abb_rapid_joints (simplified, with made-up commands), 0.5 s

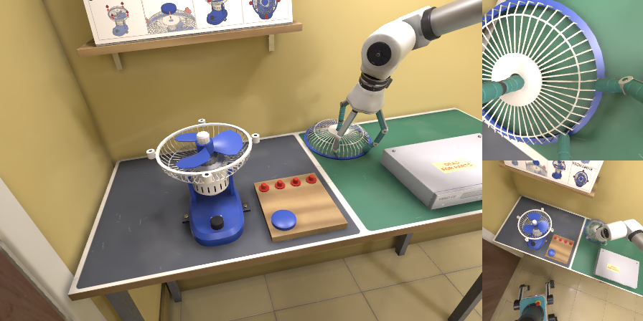R joints 62 70 -87 73 -103 51 35, 555 -548 28, 25 -13 -96, -86 43 -28, 85, tips 0 -54 199, 41 25 199, -38 24 199. Torso joints 420. Base. Camera 182 62 454, 69 -45 -57, -59 -80 -8
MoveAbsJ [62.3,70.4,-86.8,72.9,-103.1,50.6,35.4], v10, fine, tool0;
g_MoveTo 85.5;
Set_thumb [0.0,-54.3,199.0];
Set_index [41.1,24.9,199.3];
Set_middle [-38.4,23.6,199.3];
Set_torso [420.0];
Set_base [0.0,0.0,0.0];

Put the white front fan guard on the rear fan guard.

MoveAbsJ [69.2,75.3,-83.2,88.7,-109.1,62.5,45.4], v200, fine, tool0;
g_MoveTo 68.8;
Set_thumb [0.0,-32.7,197.1];
Set_index [26.4,4.6,195.4];
Set_middle [-26.0,7.3,196.2];
Set_base [0.1,0.0,0.0];
